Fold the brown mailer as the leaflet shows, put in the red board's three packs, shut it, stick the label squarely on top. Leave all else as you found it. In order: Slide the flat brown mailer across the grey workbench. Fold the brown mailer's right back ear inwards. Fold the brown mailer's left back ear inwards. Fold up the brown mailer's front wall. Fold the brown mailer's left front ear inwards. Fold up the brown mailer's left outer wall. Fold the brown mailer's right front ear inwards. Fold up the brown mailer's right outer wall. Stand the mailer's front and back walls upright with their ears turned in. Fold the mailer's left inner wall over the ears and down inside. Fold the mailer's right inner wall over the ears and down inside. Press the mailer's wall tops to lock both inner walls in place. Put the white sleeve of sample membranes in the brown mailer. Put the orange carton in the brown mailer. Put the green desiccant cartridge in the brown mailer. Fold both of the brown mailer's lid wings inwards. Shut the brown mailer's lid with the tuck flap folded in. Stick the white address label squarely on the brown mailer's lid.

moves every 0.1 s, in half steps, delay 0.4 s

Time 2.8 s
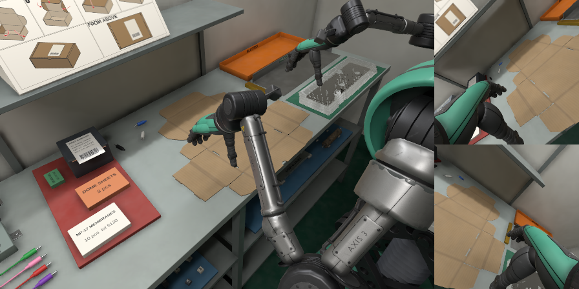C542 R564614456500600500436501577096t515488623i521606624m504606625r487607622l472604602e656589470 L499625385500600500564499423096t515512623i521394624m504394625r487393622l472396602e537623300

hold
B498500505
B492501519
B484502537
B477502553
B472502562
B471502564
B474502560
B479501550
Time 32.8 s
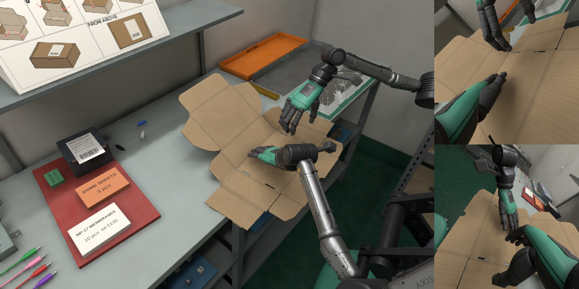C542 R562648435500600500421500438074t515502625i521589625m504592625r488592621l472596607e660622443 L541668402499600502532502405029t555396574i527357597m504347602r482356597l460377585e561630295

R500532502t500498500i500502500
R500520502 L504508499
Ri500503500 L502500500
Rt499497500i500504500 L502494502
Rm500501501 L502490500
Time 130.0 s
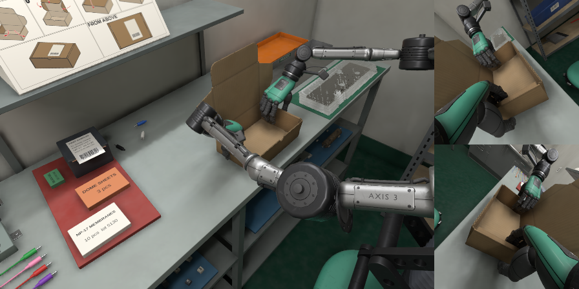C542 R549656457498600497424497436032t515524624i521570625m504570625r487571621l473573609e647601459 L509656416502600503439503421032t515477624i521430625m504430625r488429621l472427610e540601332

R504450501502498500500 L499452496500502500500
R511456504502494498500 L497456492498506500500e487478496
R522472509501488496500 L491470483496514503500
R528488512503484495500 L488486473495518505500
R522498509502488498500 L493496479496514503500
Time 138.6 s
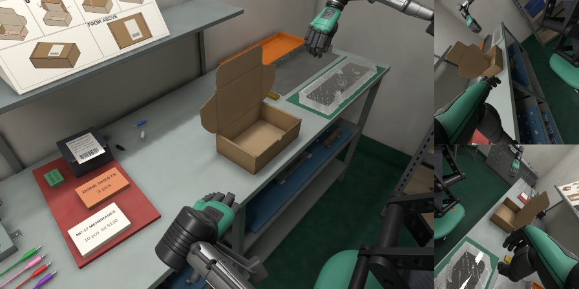C542 R588614496500600500433500426032t515524624i521570626m504570625r487571621l473573609e665581466 L498634328487599508456501410096t515536607i521370607m504370608r488370605l469376585e551580247

B524548464
B526554459
B528558456
B530560454
B530560454
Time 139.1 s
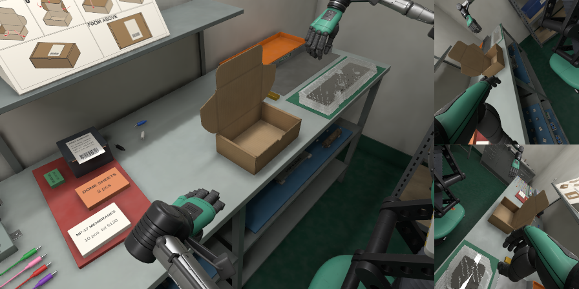C542 R587614492500600500428500430032t515524624i521570626m504570625r487571621l473573609e661581457 L486634330487599509450501413096t515537606i521370607m504370608r488369604l470376584e533580246

B529558456
B527554459
B524548463
B520541469
B515533475
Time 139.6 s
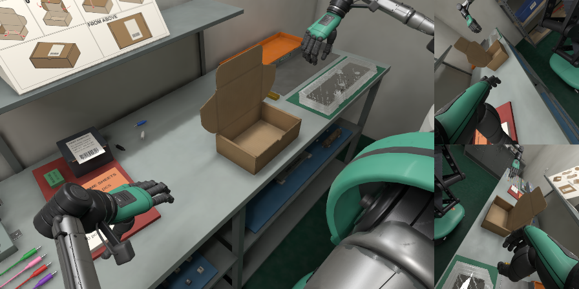C542 R581614481500600500418500443032t515524624i521570626m504570625r487571621l473573609e649581435 L455634338489599511437501423096t515537606i521370607m504370608r488369604l470376584e489580248

B510523483
B505511491
hold
hold
hold
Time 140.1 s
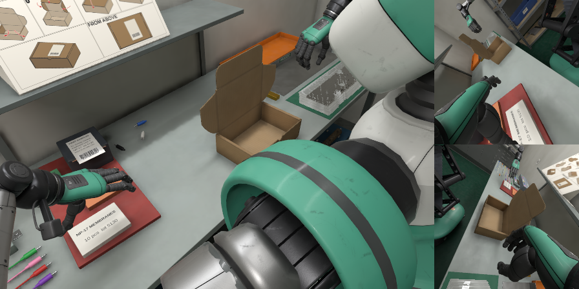C542 R575614474500600500411500454032t515524624i521570626m504570625r487571621l473573609e637581420 L432634348491599512427502431096t515537606i521370607m504370608r488369604l470376584e455581254

hold
hold
L494516501
L495528505
L495534505
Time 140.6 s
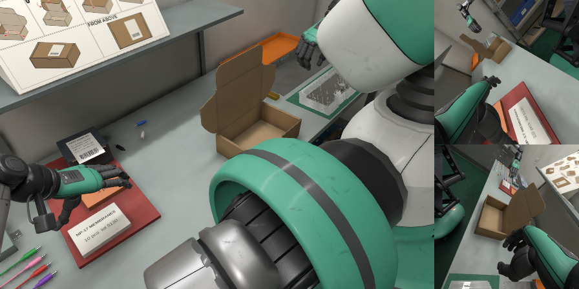C542 R576615474500600500411500455032t515524624i521570626m504570625r487571621l473573609e636581418 L431633350490599512426501433096t515537606i521370607m504370608r488369604l470376584e451581255

L492536503
L492536503
L491536505
L491534505
L493536505
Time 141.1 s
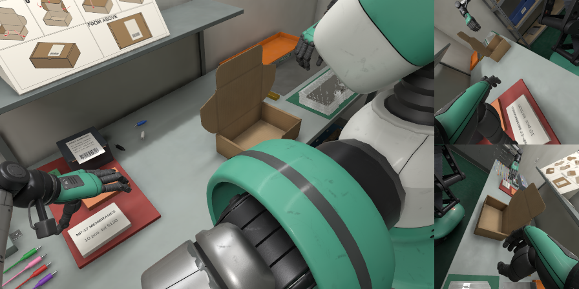C542 R575614474500600500411500455032t515524624i521570626m504570625r487571621l473573609e636581418 L429639350491599512426501432096t515537606i521370607m504370608r488369604l470376584e451585257

L492534503
L492534503
L493536505
L493536505
L493536505
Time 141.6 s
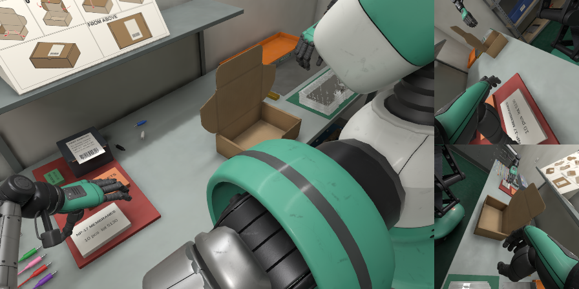C542 R575614474500600500411500455032t515524624i521570626m504570625r487571621l473573609e636581418 L427648351491599512426502432096t515537606i521370607m504370608r488369604l470376584e452592260

L492532503500498500500
L494520501
hold
hold
hold
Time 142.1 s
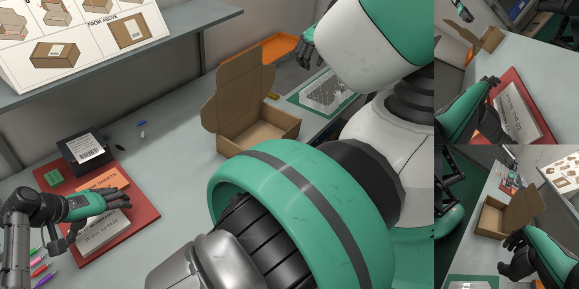C542 R575614474500600500411500455032t515524624i521570626m504570625r487571621l473573609e636581418 L425658353491599512426502433096t515537606i521370607m504370608r488369604l470376584e453598264

hold
L502482500
L505466495
L515464480500496500500
L529472463500494500500
L534482459502492500500e500422445
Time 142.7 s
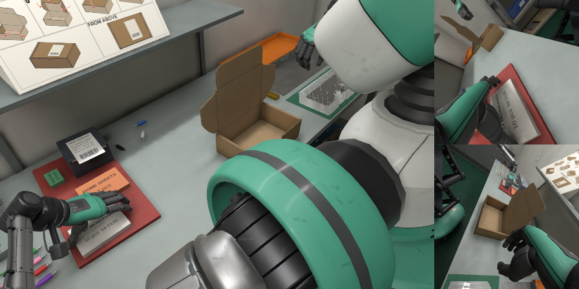C542 R575614474500600500411500455032t515524624i521570626m504570625r487571621l473573609e636581418 L424661353491599512427502432096t515537606i521370607m504370608r488369604l470376584e453599264

L533494463502492498500e498416458
L521512479500496498500
L509528493
L502534500
L500532498
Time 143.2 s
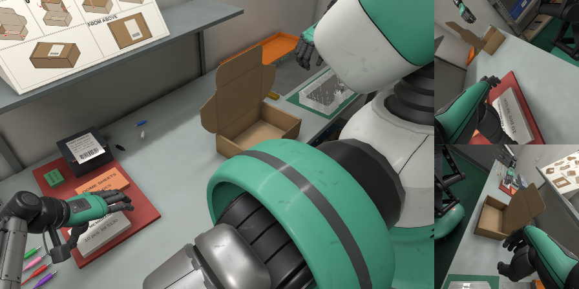C542 R575614474500600500411500455032t515524624i521570626m504570625r487571621l473573609e636581418 L429653346490599512430502429096t515537606i521370607m504370608r488369604l470376584e453587255

L500518498
L500506500
hold
hold
L504480499500502500500
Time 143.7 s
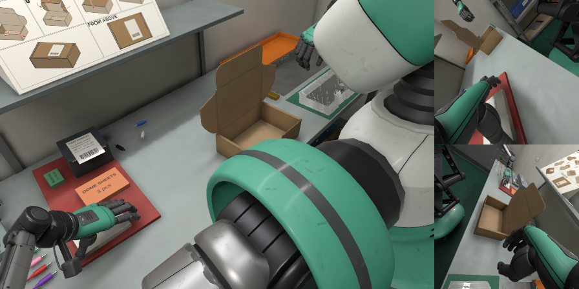C542 R575615474500600500411500455032t515524624i521570626m504570625r487571621l473573609e636581418 L432660344490599512431502428096t515537606i521370607m504370608r488369604l470376584e453585253

L514462498500506500500
L538464498500518500500
L560474497500528500500
L570482498500534500500
L568488498500534500500
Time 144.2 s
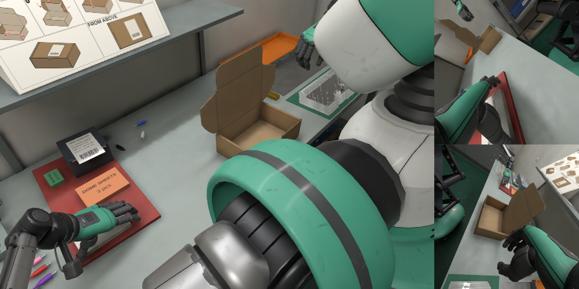C542 R575614474500600500411500455032t515524624i521570626m504570625r487571621l473573609e636581418 L432659344491599512431502428096t515537606i521370607m504370608r488369604l470376584e453585253

L548508499500524500500
L524528499500512500500
L510538499500504498500
L502536500
L500522500
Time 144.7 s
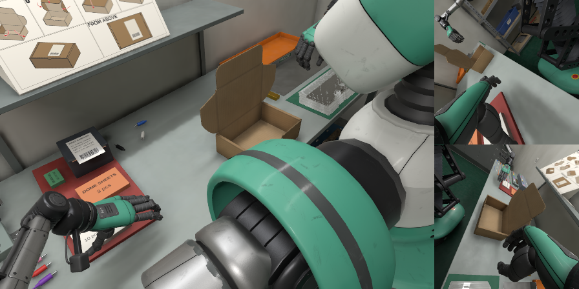C542 R575614474500600500411500455032t515524624i521570626m504570625r487571621l473573609e636581418 L447653343493599514415502447096t515537606i521370607m504370608r488369604l470376584e452579252

hold
L500500500
hold
Lt500497502i500504503m500502502r500503502l501503504
Lt500495505i500506505m500505504r500505504l502505506
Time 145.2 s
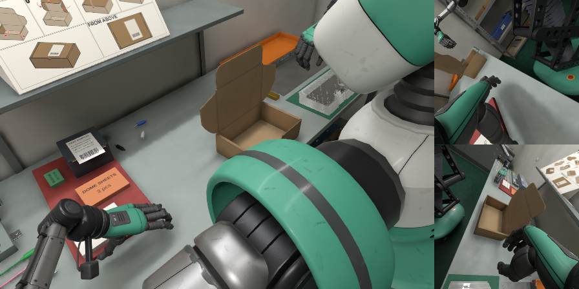C542 R575614474500600500411500455032t515524624i521570626m504570625r487571621l473573609e636581418 L450660343495599514412502452096t515537606i521370607m504370608r488369604l470376584e454587252

Li500506505m500505505r500504504
Lt500497503i500505504m500505504r500504504l501505505
Lt500498502i500505504m500505504r500504504l501505505
Lt500497502i500505504m500505504r500505504l500505504
Lt500497503i500505504m500505504r500505504l500505504
Lt500497502i500506504m500505504r500506504l500505504
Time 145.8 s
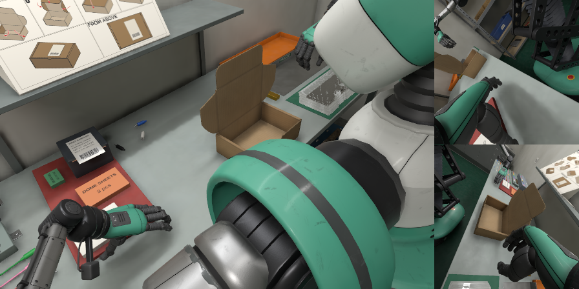C542 R575614474500600500411500455032t515524624i521570626m504570625r487571621l473573609e636581418 L450660343494599514413502452096t515532610i521376612m504374612r488373608l471380590e454587252

Lt500497502i500507504m500505504r500506504l500505504
Lt500496502i500507504m500505504r500505504l500505504
Lt500495503i500505503m500506503r500505503l500505503
Lt500495503i500505503m500507503r500506503l500505503
Lt500495503i500505503m500506503r500506503l500504503
